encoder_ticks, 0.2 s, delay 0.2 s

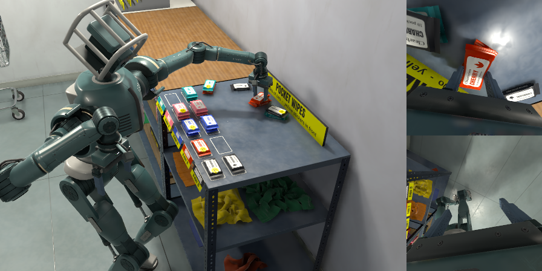R joints 144 81 -107 126 -60 114 -124, 278 -333 250, -1 0 -100, -9 -100 0, 110. L joints 92 77 -100 58 -92 79 -122, 420 674 39, 4 14 -99, -97 23 -1, 48. Torso joints 351. Base. Camera 892 -1054 1065, -33 74 -58, 91 42 1
3691,2966,827,3486,1369,3342,641,110,3099,2929,911,2711,998,2946,662,48,351,0,0,2048

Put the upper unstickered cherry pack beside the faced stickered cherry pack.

3691,2967,827,3487,1369,3343,640,110,3123,2947,921,2772,974,2982,730,40,351,0,0,2048
